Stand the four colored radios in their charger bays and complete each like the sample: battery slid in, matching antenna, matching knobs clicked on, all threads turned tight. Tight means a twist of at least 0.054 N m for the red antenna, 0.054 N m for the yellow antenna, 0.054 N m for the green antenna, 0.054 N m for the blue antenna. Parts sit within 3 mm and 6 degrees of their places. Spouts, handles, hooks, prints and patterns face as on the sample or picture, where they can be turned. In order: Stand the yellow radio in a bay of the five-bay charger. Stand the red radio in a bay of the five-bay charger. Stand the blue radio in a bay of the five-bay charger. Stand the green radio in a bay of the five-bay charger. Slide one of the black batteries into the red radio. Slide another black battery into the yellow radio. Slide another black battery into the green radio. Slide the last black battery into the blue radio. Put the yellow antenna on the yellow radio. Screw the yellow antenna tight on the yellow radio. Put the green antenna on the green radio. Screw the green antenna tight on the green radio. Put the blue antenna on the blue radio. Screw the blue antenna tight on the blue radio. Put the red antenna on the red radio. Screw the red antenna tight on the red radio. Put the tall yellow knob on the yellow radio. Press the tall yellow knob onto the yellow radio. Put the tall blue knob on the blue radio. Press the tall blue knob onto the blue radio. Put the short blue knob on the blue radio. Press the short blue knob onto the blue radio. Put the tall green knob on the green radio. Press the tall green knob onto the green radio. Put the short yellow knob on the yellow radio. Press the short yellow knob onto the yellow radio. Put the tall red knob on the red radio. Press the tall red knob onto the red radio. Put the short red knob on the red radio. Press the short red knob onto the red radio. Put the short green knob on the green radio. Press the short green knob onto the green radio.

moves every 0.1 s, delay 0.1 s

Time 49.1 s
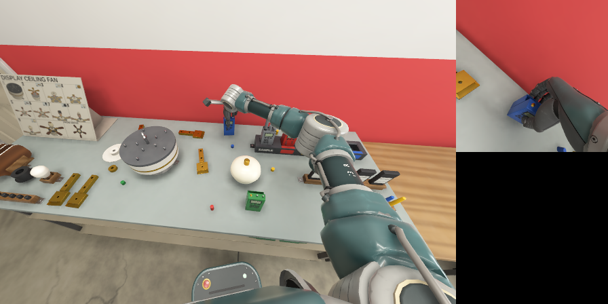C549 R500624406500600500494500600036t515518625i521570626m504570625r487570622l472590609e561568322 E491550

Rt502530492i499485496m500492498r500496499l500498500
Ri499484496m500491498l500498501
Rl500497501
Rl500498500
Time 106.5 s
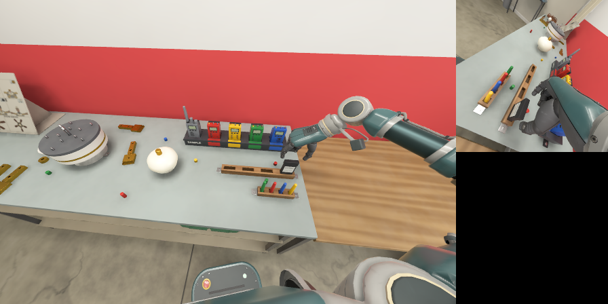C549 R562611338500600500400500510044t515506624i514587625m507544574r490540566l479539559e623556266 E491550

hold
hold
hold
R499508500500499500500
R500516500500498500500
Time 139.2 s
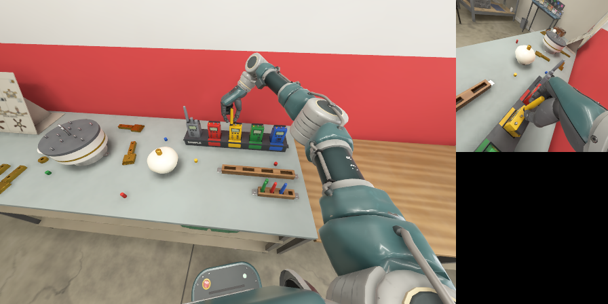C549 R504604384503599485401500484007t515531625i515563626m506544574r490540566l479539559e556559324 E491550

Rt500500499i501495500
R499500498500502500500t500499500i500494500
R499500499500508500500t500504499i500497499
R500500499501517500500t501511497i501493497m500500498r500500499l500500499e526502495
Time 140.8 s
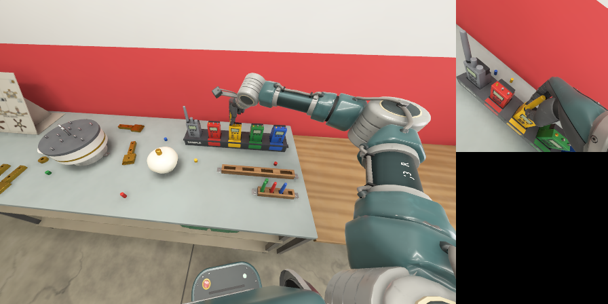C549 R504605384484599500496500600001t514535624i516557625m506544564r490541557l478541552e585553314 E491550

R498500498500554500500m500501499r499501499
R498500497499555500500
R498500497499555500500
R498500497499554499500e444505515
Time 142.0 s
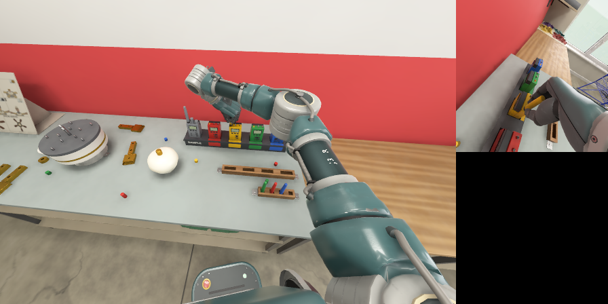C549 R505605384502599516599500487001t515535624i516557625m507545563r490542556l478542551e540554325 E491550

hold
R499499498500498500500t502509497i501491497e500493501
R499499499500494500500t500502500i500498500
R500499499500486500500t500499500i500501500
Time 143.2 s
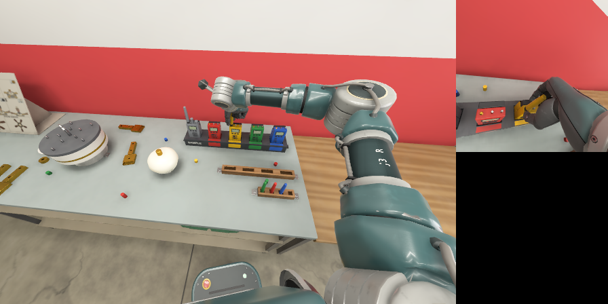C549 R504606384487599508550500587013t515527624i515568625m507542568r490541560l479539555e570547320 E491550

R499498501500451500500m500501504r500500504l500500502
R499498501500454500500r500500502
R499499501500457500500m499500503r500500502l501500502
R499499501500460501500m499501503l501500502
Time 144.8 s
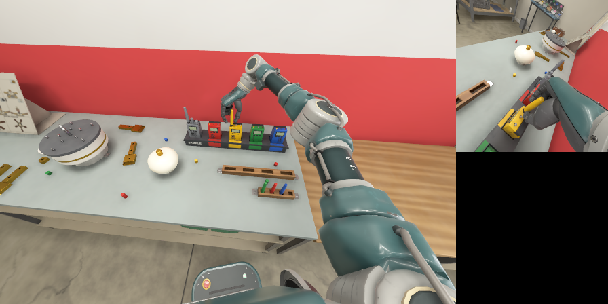C549 R504605384502599484401500484013t515527624i515567625m506544574r490540566l479539559e557560324 E491550

hold
hold
R500499498t500502500i500499500
Rt500505500i500495500
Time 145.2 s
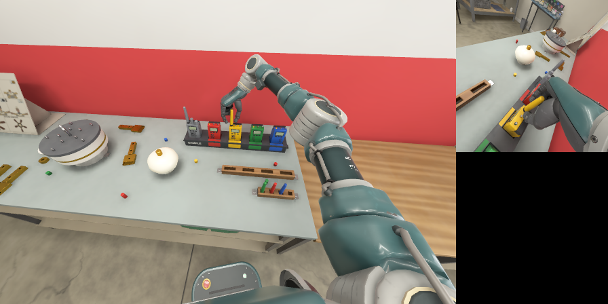C549 R504605385502599485401500484013t515527624i515567625m506544574r490540566l479539559e556560324 E491550

R501499498t500505500
Rt500505500i500495500
R500499498500501500500t500504500i500495500
R499500498500502500500t500504500i501495500
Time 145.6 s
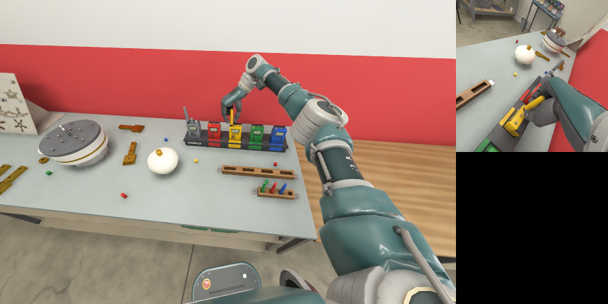C549 R504605384503599485401500484005t515532624i515562626m506544574r490540566l479539559e556560324 E491550

R499500498500508500500t500499500i501494500
R500500498500517499500t500501500i500498500
R501501499500528500500t501508498i501494498m500500499r500500499e540502489
R501501499501538500500t502515495i502489495m500500497r500500497l500500498
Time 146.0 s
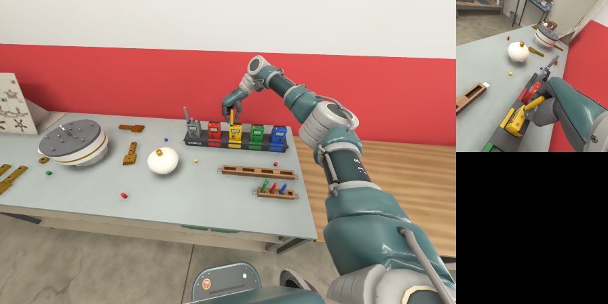C549 R504605384501599484400501496004t515532625i516558626m506544574r490540566l479539559e562561322 E491550

R502501498501543500500t502518494i502486494l501500497
R501500498501544500500m500500497r500500497
R500500498500543501500i502484494m500500497r500500497l501501497
R500500498500542501500m500500497r500500497
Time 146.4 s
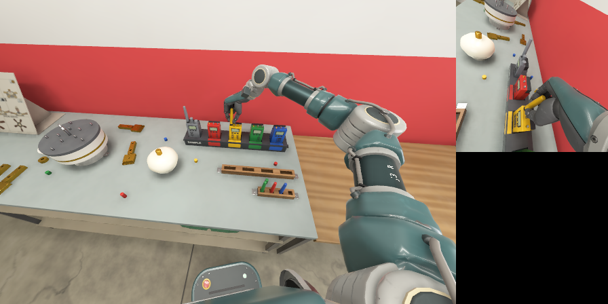C549 R505605385492599487419501558001t514535624i516558625m506544571r490540563l479539556e581559316 E491550

R500500498500540500500m500500497r500500497l500500498
R500500498500540500500m500500497r500501497l500500498
R500500498500541500500
R499500498501544500500t504515495m500500497r500501498l500501498
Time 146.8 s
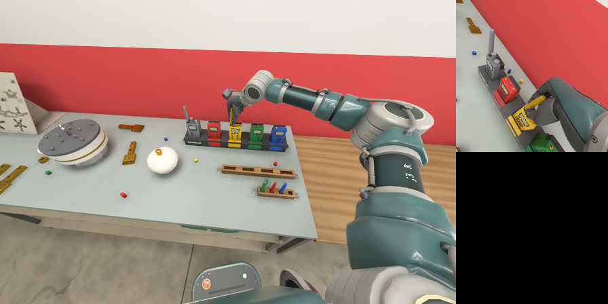C549 R505605384486599494465500594001t514535624i516558625m506544567r490540559l479540553e587554313 E491550

R499500498501548500500
R499500498500552500500m500500497r500501498
R498500498500554500500
R498499497500554500500i503485495m500501498r500501499l500501499e455500519
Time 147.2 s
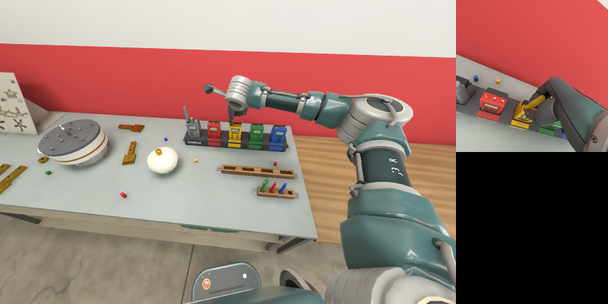C549 R505605384485599505534500594001t515535624i516557625m506544564r490541557l478541552e579553317 E491550

R498499497500554500500
R497500497500554500500t503516495r499501499e447504514
R497500497499554500500
R497500497499550500500
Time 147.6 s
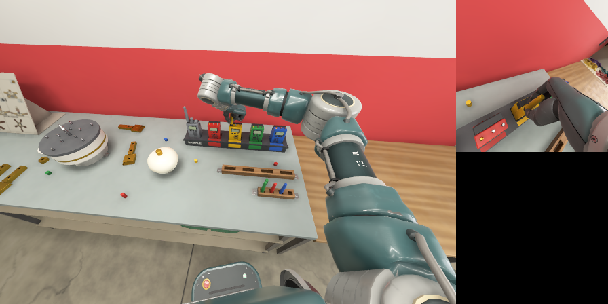C549 R505605384493599515590500543001t515535624i517558626m506545563r490542556l478542551e560554323 E491550

R497500497499543500500
R498500498500532500500
R498499498500516500500
R499499498500505500500
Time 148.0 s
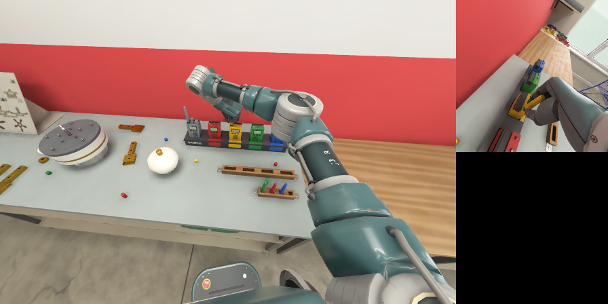C549 R505605384502599516599500489001t514535624i517558626m506545563r489542556l478542551e542556325 E491550

Re493475499
Re494477499
Rt505516495i501485494r500501500
hold
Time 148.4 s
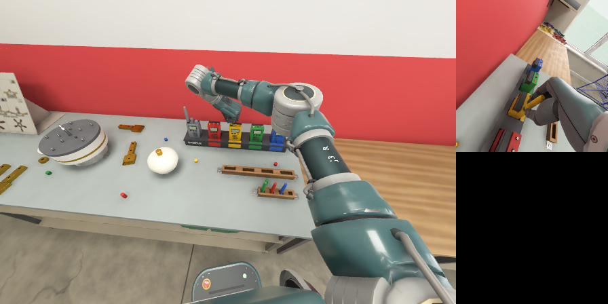C549 R505605384502599516599500487001t515535624i517558626m506545563r489542556l478542551e540551325 E491550

hold
hold
R499499499500498500500t502509497i502492497
R499499499500494500500t500501500i500499500
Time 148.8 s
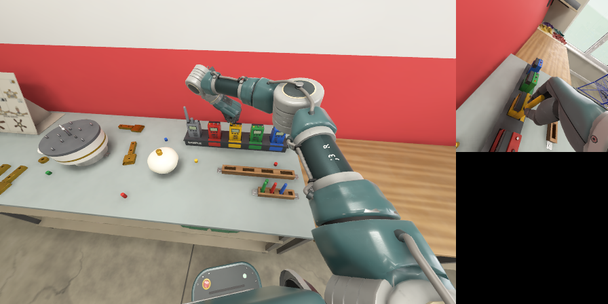C549 R505605384502599516599500488001t516535625i516558626m506545562r490543556l478542551e540548325 E491550

R500499499500485500500t500499500i500501500
R500500499500475500500t499498500i499501500
R501500499500464500500t500498500i500501500e534489497
R501499500500455500500t500497500i500502500
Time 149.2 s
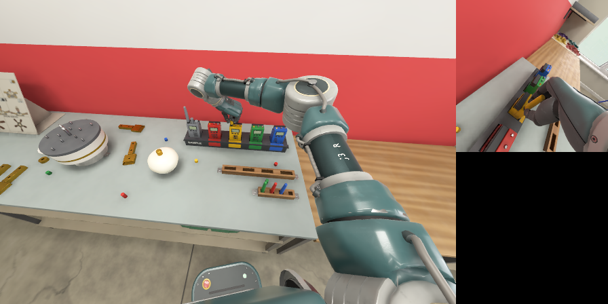C549 R505606384498599515599500515005t516533625i516560626m506545562r490543556l478542551e546547325 E491550

R501498500500451500500t500493500i500508499m500500502r500499502l500499501
R500499500500450500500t499495499i499507499m500497505r500498506l501498505e547494489
R500499500500450500500t499497500i499504500m500498508r500499504l500499504
R500499500500450500500m500500504r501497504l500499503
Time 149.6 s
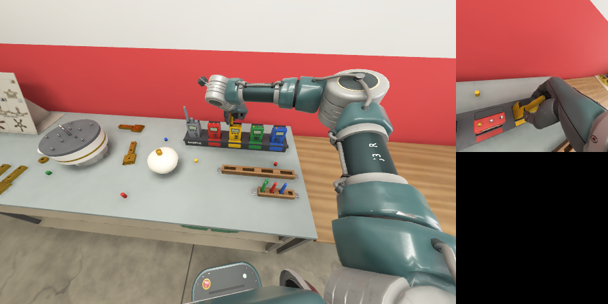C549 R505606384489599510565500576013t516527624i515567625m506543566r490541560l478540554e564543322 E491550

R500499500500450500500m500500502r500498504l500500502e541502483
R499499501500451500500m500500502
R499498501500455501500m500500502r500500502l501500502e525501487
R499499501500459501500m500500502r500501502
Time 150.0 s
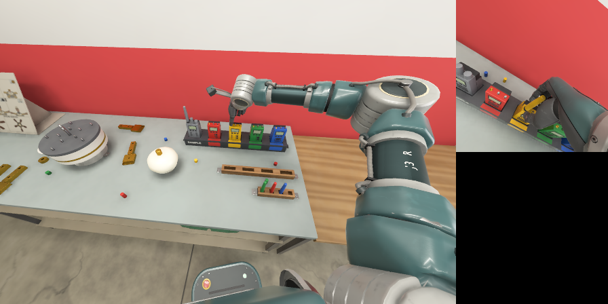C549 R504605384486599499498501600013t515527625i515567626m506543570r490539564l478540557e581543315 E491550

R499498501500462501500m500500502l500500502
R499499501500463500500m500500502l500500502
R499499501500464500500m500500502
R498499500500462500500m500500502e493529506
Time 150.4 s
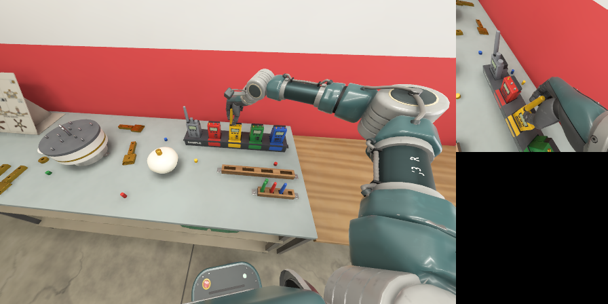C549 R504605384487599492451501587013t515527625i515567626m506543572r490540566l478540559e585546313 E491550

R498499499500460500500m500501502e484538509
R499501499500457500500
R498501499500453500500
R497499498500452500500
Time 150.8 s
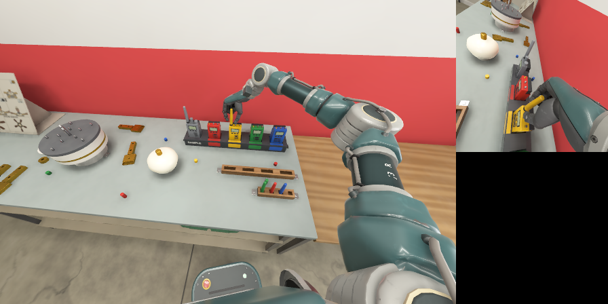C549 R504605385494599485408501539013t515527625i515567626m506544574r490540566l478540559e579558317 E491550

R497499497500457500500
R498499498501467500500
R500499498501482500500
hold
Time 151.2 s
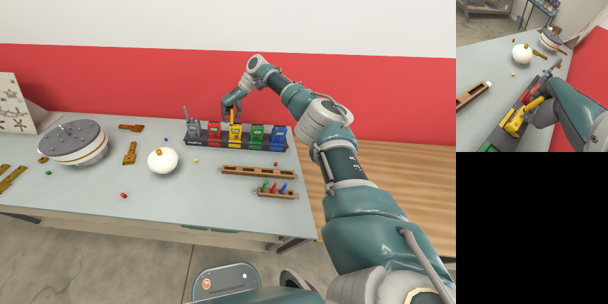C549 R504605384502599485401500485013t515527625i515567626m506544574r490540566l478540559e559559323 E491550

hold
hold
hold
Rt500502500i500497500
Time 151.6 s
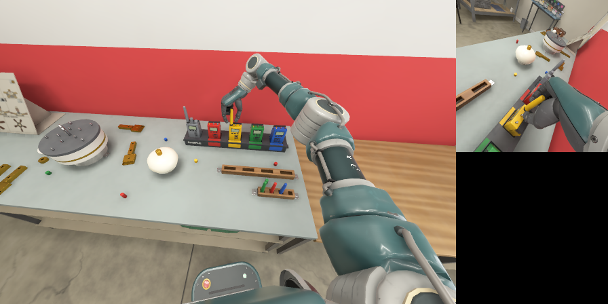C549 R504605384502599485401500483013t515527625i515567626m506544574r490540566l478540559e556559324 E491550

R499499499t500506500i501493500
R499499499500501500500
Rt500506500i501493500
Rt500506500i501494500
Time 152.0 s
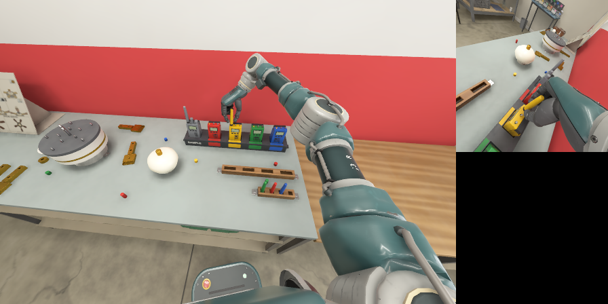C549 R504605385502599485401500484005t515532625i516561626m506544575r490540566l478540559e556559324 E491550

R499500498500502499500t500506500i501493500
R499500498500508499500t500505498i500494498m500500499
R500501498500516500500t501511496i501489496m500500497r500500498l501500498
R501502498500528500500t502517493i503485493r500500497e540503490
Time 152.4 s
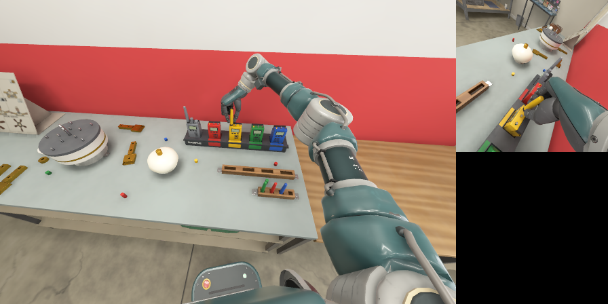C549 R504605385502599484400501492002t515533625i516557626m506544574r490540566l478540559e558559323 E491550

R502501499501538500500t503518494m500500497r500500497l501500497
R501500498501543500500i502485494m500500497r500500497
R501500498501544501500t503515495m500500497r500500497l500500498
R500500498500543501500m500500497r500500497l500500498e529487486
